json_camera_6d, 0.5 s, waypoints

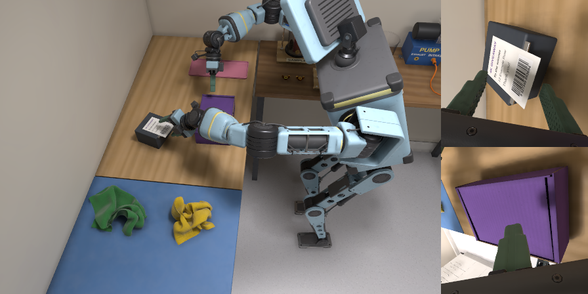R -34 -253 1549, -2 95 31, 8 -31 95, 0. L -217 -82 1473, -69 11 72, 57 69 44, 68. Base. Camera 1207, -3 -61 -79
{"right": {"position": [-0.034, -0.253, 1.549], "rotation": [-0.996, -0.046, 0.072, 0.083, -0.308, 0.948], "gripper": 0.000}, "left": {"position": [-0.217, -0.082, 1.473], "rotation": [0.446, -0.717, 0.535, 0.575, 0.688, 0.443], "gripper": 0.068}, "base": [0.000, 0.000, 0.000]}

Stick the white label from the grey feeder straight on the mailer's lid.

{"right": {"position": [-0.034, -0.253, 1.549], "rotation": [-0.996, -0.050, 0.077, 0.089, -0.306, 0.948], "gripper": 0.000}, "left": {"position": [-0.228, -0.082, 1.481], "rotation": [0.445, -0.718, 0.535, 0.575, 0.687, 0.444], "gripper": 0.068}, "base": [0.000, 0.000, 0.000]}
